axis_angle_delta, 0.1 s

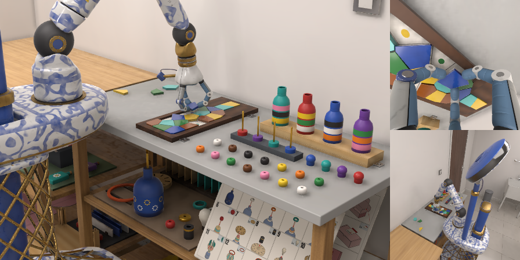R 476 -129 28, 10 -4 -99, 97 21 9, 33, tips 0 -27 132, 20 11 133, -22 12 133. Base. Camera -849 -1551 708, 64 68 -36, 73 -69 0

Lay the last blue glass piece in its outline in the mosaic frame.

position: 0.1 0.2 -0.1; rotation: -0.26 -0.36 0.90 1.1; gripper: 1.8; thumb: 0.0 0.2 0.0; index: -0.3 -0.2 -0.1; middle: 0.3 -0.2 -0.1
